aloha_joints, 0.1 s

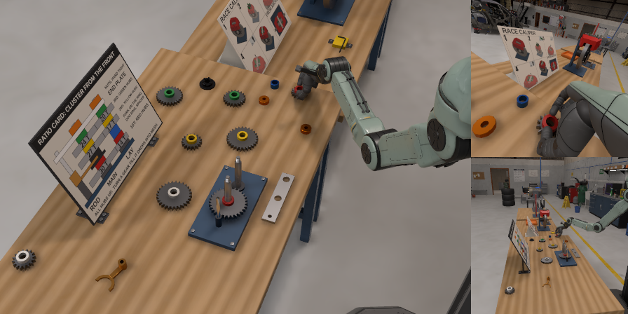R joints 46 32 64 3 -55 28, 629 -504 18, 33 13 -93, 37 -93 0, 15, tips 23 32 129, 23 78 131, 8 53 77, -13 50 69. Torso joints 655. Base. Camera 61 1002 1464, 32 -59 -75, -88 -47 0
[0.805, 0.562, 1.117, 0.047, -0.953, 0.497, 0.13, 0.023, 0.032, 0.129, 0.023, 0.078, 0.131, 0.008, 0.053, 0.077, -0.013, 0.050, 0.069, 0.655, 0.000, 0.000, 0.000]

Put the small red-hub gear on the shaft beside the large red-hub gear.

[0.803, 0.557, 1.155, 0.044, -0.984, 0.501, 0.00, 0.024, 0.046, 0.123, 0.027, 0.064, 0.124, 0.008, 0.053, 0.076, -0.013, 0.051, 0.068, 0.655, 0.000, 0.000, 0.000]
